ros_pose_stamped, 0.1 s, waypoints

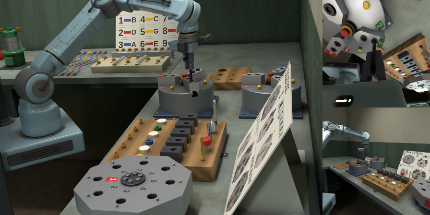R 572 -230 183, 0 -1 -100, 35 -94 1, 7. Base. Camera -163 -1643 622, 37 86 -35, 90 -42 -9
pose: {position: {x: 0.5724, y: -0.2297, z: 0.1833}, orientation: {x: 0.984, y: 0.179, z: -0.003, w: 0.004}}
gripper: {position: 0.0074}
base: {forward: 0.0000, left: 0.0000, turn_left: 0.000}

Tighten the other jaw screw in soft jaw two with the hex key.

pose: {position: {x: 0.5718, y: -0.2275, z: 0.1823}, orientation: {x: 1.000, y: -0.008, z: 0.000, w: -0.002}}
gripper: {position: 0.0000}
base: {forward: 0.0003, left: 0.0004, turn_left: 0.000}
